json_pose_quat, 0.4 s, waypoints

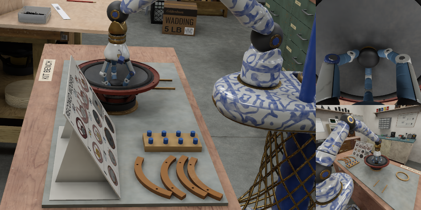R 578 -7 101, -1 1 -100, 92 -39 -1, 49, tips 0 -33 146, 28 17 146, -28 16 146. Base. Camera 660 1609 796, -13 -89 -43, -99 11 7
{"arm": {"position": [0.578, -0.007, 0.101], "rotation": [0.008, -0.834, -0.552, 0.000], "gripper": 0.049, "thumb": [0.000, -0.033, 0.146], "index": [0.028, 0.017, 0.146], "middle": [-0.028, 0.016, 0.146]}, "base": [0.000, 0.000, 0.000]}

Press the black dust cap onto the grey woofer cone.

{"arm": {"position": [0.578, -0.003, 0.121], "gripper": 0.055, "thumb": [0.000, -0.036, 0.146], "index": [0.031, 0.018, 0.146], "middle": [-0.030, 0.018, 0.146]}}
